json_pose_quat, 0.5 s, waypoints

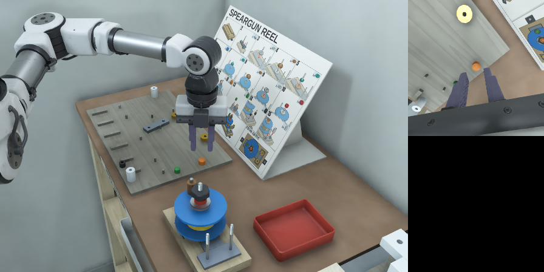R 670 -31 925, -1 0 -100, 75 -66 0, 28. Base. Camera 191 -638 1503, 51 64 -58, 78 -62 0
{"arm": {"position": [0.670, -0.031, 0.925], "rotation": [0.000, -0.911, -0.412, 0.004], "gripper": 0.028}, "base": [0.000, 0.000, 0.000]}

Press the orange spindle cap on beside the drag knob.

{"arm": {"position": [0.670, -0.032, 0.891], "rotation": [0.002, -0.911, -0.412, -0.001]}}
